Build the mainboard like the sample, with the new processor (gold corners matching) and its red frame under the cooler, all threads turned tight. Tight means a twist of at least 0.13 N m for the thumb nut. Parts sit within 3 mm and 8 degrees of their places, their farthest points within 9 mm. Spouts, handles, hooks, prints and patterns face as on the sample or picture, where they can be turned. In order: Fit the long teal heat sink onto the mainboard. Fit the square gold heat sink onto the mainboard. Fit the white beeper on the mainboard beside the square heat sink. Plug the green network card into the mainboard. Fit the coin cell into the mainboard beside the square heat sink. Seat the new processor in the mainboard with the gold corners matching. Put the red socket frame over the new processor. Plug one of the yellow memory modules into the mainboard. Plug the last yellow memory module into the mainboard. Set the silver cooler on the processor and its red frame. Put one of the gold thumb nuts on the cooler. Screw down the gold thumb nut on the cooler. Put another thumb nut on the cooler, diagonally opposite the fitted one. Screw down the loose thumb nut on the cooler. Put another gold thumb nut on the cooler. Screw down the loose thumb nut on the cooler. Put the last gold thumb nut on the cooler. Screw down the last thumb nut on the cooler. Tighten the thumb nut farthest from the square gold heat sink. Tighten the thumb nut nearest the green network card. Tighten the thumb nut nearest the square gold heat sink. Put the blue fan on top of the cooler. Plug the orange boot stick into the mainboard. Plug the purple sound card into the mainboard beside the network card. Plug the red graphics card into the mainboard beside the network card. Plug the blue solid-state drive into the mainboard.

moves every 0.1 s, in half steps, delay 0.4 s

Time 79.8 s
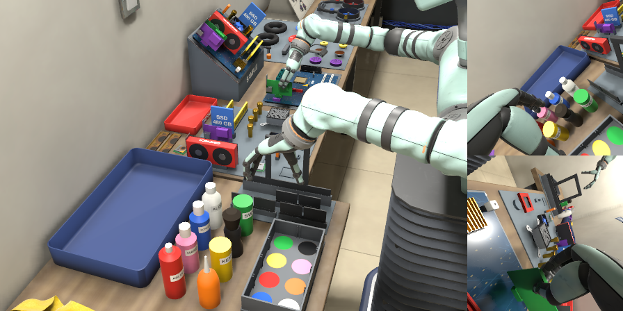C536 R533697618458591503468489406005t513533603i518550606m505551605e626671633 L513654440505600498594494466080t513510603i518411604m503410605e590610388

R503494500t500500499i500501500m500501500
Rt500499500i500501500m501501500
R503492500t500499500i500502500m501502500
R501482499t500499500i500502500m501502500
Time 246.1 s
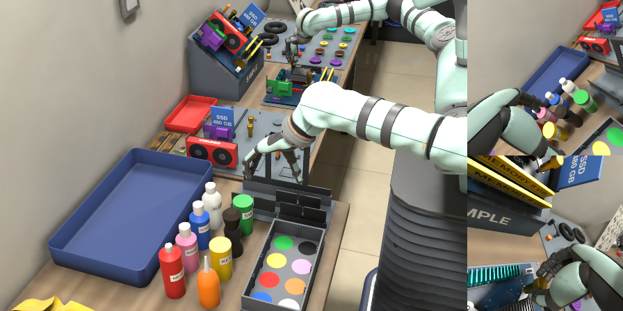C536 R544697660501600500458501591019t513523605i520554604m504555605e628642638 L513654440506600498594494466080t513510603i518411604m503410605e591609388

R501496501499396501500t500505500i500495500m500495500
R503496500497394500500
R503496500499392501500t500505500i500495500m500495500
R501496499500396503500t499500500i500494500m500495500
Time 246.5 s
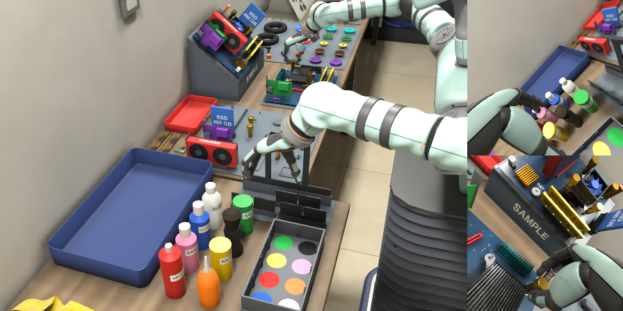C536 R544697659501600501405501531022t513522604i520556605m505557605e638642639 L512654440506600498594494466080t513510603i518411604m503410605e591609388

R501498496500464500500t500502499i500498499m500499499
R501498496501552499500t500508497i499496498m500498498
R504496498501596499500t501517495i499496498m500497498
R504494498500606500500t502519494i499494498m500494498
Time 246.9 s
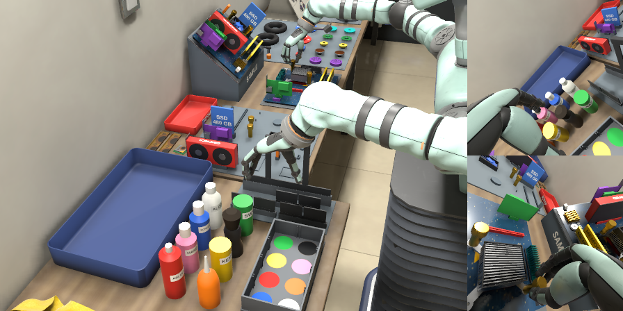C536 R545697660500600500411500454014t513526605i520552606m505552605e627651638 L512654441506600498594494466080t513510603i518411604m503410605e591609388

R500496497501608501500t503516495
R497496497501608501500i499492497m499492496
R497496497500608503500t504514495
R499496499500608503500m499492497
